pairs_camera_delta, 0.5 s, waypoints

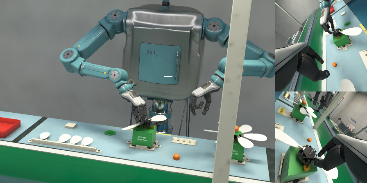R 10 129 1816, 9 97 23, 62 12 -77, 4, tips 15 33 124, 16 61 125, 6 44 68. L 257 86 1730, -5 95 30, 97 -3 25, 16, tips 15 -25 124, 16 -68 125, 7 -44 74. Base. Camera 810, 5 -95 -31

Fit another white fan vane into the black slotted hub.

R: position x=+1 y=-12 z=-4 grip=+1 thumb thumb_x=+0 thumb_y=+0 thumb_z=+0 index index_x=+0 index_y=+0 index_z=+0 middle middle_x=+0 middle_y=+0 middle_z=+4 | L: grip=-1 thumb thumb_x=+0 thumb_y=+0 thumb_z=+0 index index_x=+0 index_y=+0 index_z=+0 middle middle_x=+0 middle_y=+0 middle_z=+0
